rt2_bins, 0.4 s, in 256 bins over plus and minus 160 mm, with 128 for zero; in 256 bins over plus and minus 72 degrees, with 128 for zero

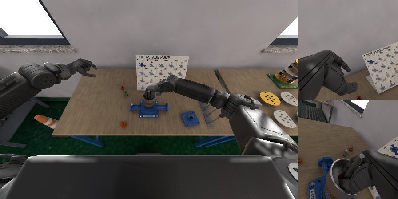R 495 3 985, -21 22 -95, 71 71 1, 12, tips 14 25 104, 20 49 105, 6 52 104, -9 36 47, -18 35 42. L 513 280 1189, 29 -50 -81, -94 1 -34, 17, tips 13 -19 104, 13 -60 105, 6 -36 62, -8 -34 56, -18 -33 50. Base. Head 0 57. Camera 121 1 1537, 54 0 -84, 0 -100 0

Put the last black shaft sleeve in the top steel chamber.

0 128 128 139 128 128 128 199 129 121 129 128 133 129 128 132 128 128 128 128 128 128 128 107 118 73 130 135 111 200 128 128 128 128 128 128 128 128 128 128 128 128 128 128 128 128 128 128 128 128
